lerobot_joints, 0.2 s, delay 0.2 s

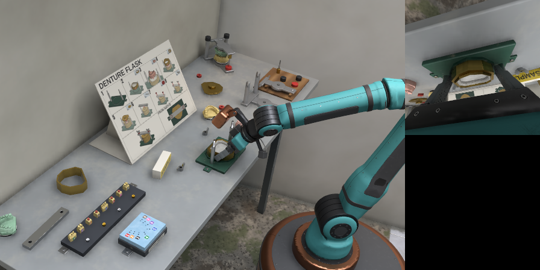R joints -49 -25 133 -28 42 48, 403 286 35, 57 17 -81, -29 96 0, 97. Camera -508 1388 1142, 55 -59 -59, -69 -72 8
{"j1.pos": -48.8, "j2.pos": -24.6, "j3.pos": 133.5, "j4.pos": -27.5, "j5.pos": 42.5, "j6.pos": 47.8, "grip.pos": 88}

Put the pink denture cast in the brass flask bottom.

{"j1.pos": -49.2, "j2.pos": -25.4, "j3.pos": 132.5, "j4.pos": -26.8, "j5.pos": 44.3, "j6.pos": 47.0, "grip.pos": 88}
